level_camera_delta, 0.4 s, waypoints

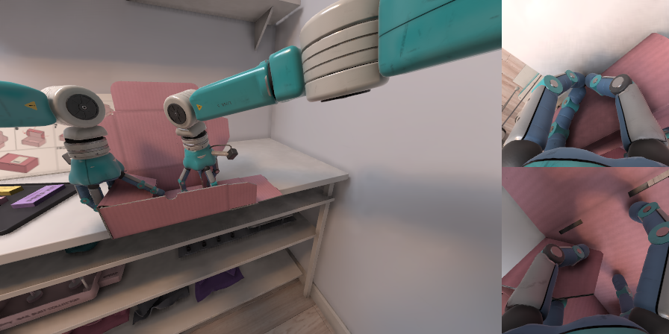R -126 234 423, 4 98 22, -82 16 -56, 48, tips 0 -4 121, 61 0 123, 0 58 123, -11 0 123. L -309 231 308, 0 100 0, -38 0 93, 4, tips 0 9 123, 9 0 123, 0 -8 123, -101 0 104. Base. Head -21 23. Camera 1058, 0 39 92, 100 0 0

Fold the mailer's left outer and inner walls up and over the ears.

R501512499502500499485t500508496i500500501m500501501r514500493 L499502501500500500497t500468488i507500506m500491507r577500527 B500500500
